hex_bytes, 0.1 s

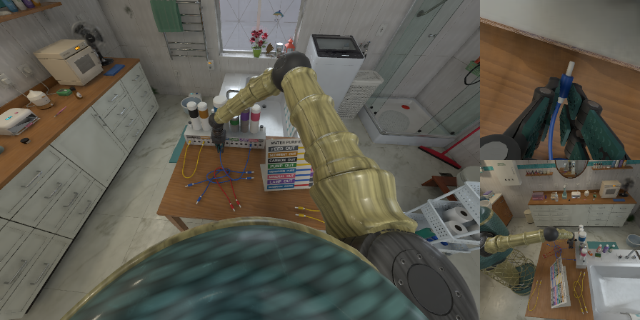R -125 809 727, 1 100 2, 100 0 -8, 12. Base. Head -18 52. Camera 1661, 0 79 62, 100 0 0

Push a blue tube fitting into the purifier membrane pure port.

830804802800800800FEF800800800800800
